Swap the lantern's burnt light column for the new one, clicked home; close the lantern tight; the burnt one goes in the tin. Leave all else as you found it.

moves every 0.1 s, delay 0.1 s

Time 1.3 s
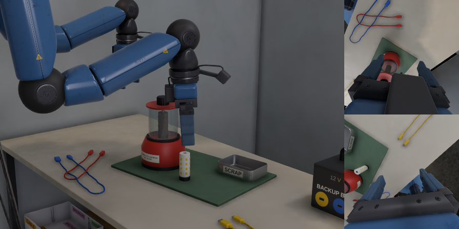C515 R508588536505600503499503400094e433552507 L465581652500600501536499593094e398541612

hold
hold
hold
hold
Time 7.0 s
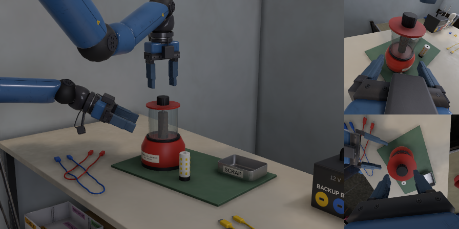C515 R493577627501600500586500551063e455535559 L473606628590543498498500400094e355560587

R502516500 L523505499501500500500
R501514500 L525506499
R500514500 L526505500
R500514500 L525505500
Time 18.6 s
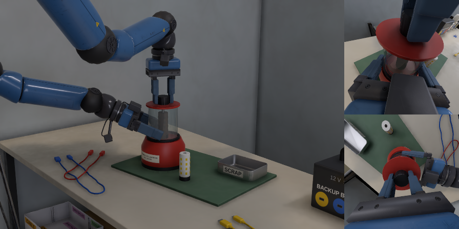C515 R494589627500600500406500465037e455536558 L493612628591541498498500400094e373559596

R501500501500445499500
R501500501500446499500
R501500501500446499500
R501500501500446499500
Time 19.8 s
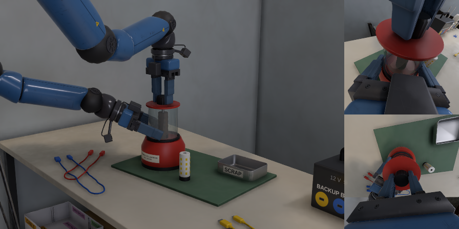C515 R494589627500600499575499433037e455536558 L493612628591541498498500400094e373559596

hold
hold
hold
R501501500500504500500
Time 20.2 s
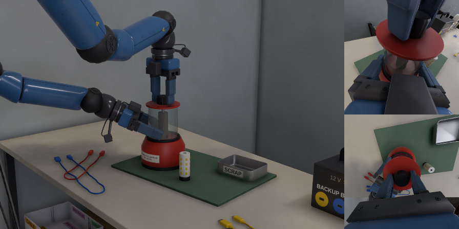C515 R494589627500600500575500434047e455536558 L493612628591541498498500400094e373559596

R501501500500524500500
R501501501500544500500
R501501501500552500500
R500501501500554500500
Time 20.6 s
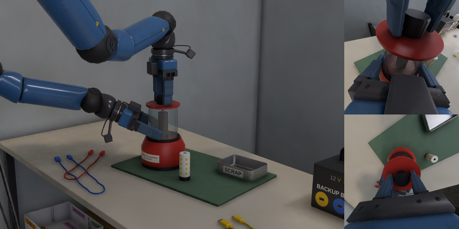C515 R494589627500600500547499412047e455536558 L493612628591541498498500400094e373559596

R500501500500554500500
R501501500501554500500
R501501501501555500500
R501500501500555501500
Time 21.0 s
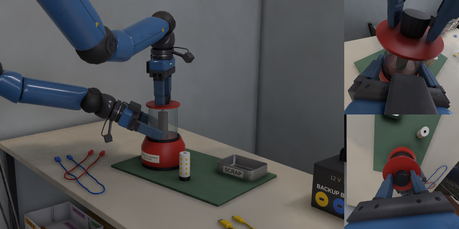C515 R494589627501600500457501410047e454536558 L493612628591541498498500400094e373559596

R501500501500554501500
R501501501500554500500
R501501500500554500500
R501500500500554500500
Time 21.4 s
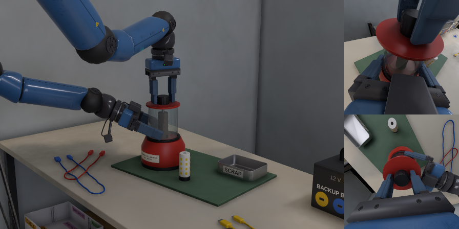C515 R494589627500600500408501462047e455536558 L493612628591541498498500400094e373559596

R501500501500555501500
R501501501500554501500
R501501501500554500500
R501501501500554500500
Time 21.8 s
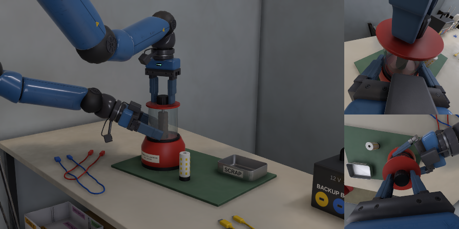C515 R494589627500600500415500552047e455536558 L493612628591541498498500400094e373559596

R501501500500554500500
R501500500500554500500
R500500501500555500500
R501500501500555500500
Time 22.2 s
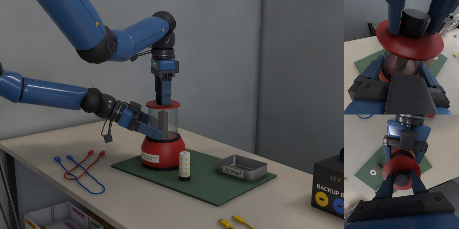C515 R494589627501600500481500598047e455536558 L493612628591541498498500400094e373559596

R501501501501554500500
R501501501501554500500
R501501500500554501500
R501500500500554501500
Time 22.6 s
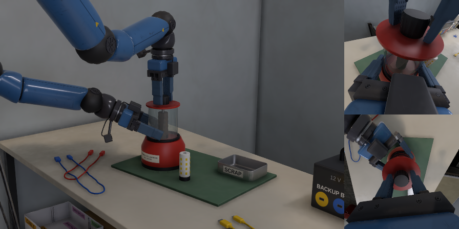C515 R494589627501600500552500585047e454536558 L493612628591541498498500400094e373559596

R501500501500555500500
R501501501500555500500
R501501501500554500500
R501501501500550500500
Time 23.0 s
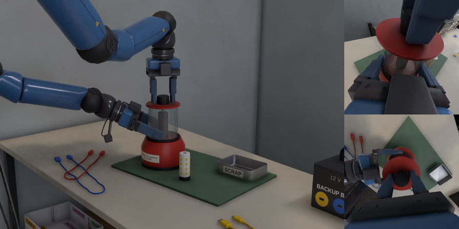C515 R494589627500600500600500508047e455536558 L493612628591541498498500400094e373559596

R500500501500531500500
R500500500500511500500
R501501500
R501501501500499500460
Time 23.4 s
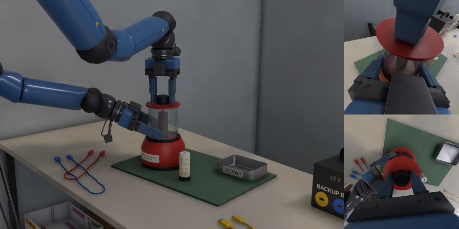C515 R494589627500600500595500470047e455536558 L493612628591541498498500400094e373559596

R501501501500499500460
R501500501500500500460
hold
R501501501500500500462
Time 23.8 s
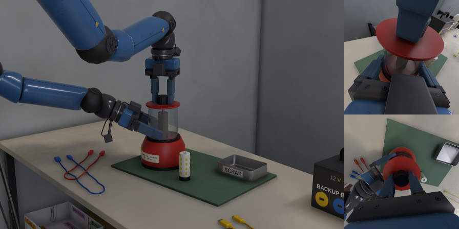C515 R494589627500600500596500470037e455536558 L493612628591541498498500400094e373559596

hold
R501501501500496500500
R501500501500477500500
R501500500500456500500
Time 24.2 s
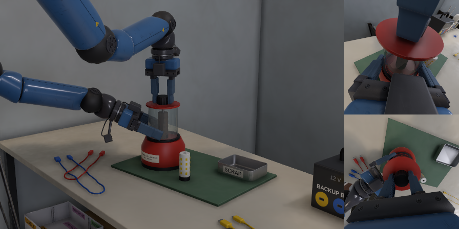C515 R494589627500600500597500478037e455536558 L493612628591541498498500400094e373559596

R501500500500447500500
R501500501499446500500
R501500501499446500500
R501500501500446500500
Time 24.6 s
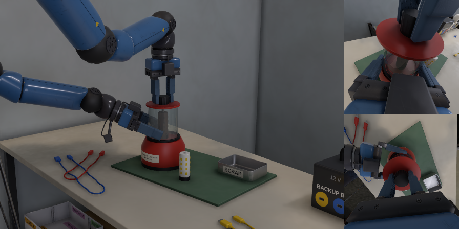C515 R494589627500600500589500545037e455536558 L493612628591541498498500400094e373559596

R501500501500446500500
R501500501500446500500
R502500501500446500500
R502500501500446500500
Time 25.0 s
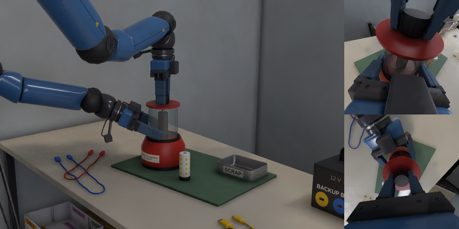C515 R494589627500600500516500599037e455536558 L493612628591541498498500400094e373559596

R502500501500446499500
R502500501500445499500
R501500501500445500500
R501500501500446499500
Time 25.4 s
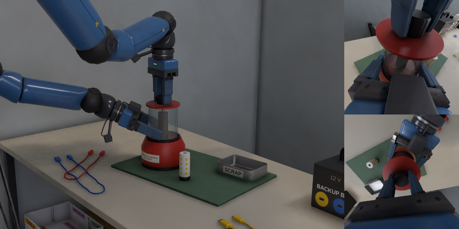C515 R494589627500600500437500578037e455536558 L493612628591541498498500400094e373559596

R501500501500446499500
R501500501500446500500
R501500501500446499500
R501500502500446499500
